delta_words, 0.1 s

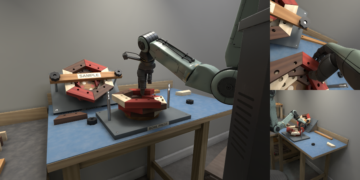R 38 171 766, -1 100 1, 4 -1 100, 43, tips 20 24 149, 31 87 150, 8 87 150, -13 52 68. Base. Camera 281, 0 22 98, 100 1 0

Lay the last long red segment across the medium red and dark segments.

R up 4 open 12t500493500i499508500m500509500r500498505 B500500500
